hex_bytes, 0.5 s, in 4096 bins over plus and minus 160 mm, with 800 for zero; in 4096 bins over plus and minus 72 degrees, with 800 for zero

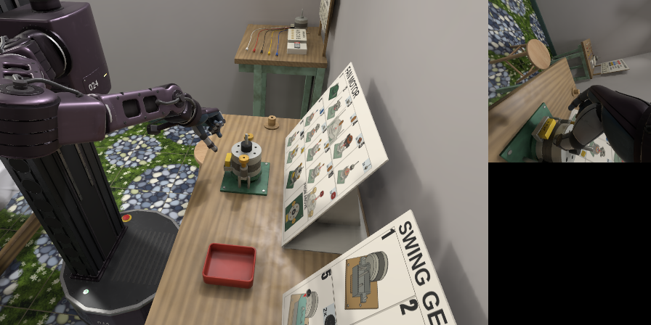R -69 461 656, 50 87 -6, 12 0 99, 32, tips 12 9 104, 12 70 106, 5 37 62, -8 33 56, -18 33 50. Base. Camera 578, 0 63 78, 100 0 0

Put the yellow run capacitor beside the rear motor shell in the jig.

8197FF47F8008008009C0800800800800800800800800800800800800800800800800800800
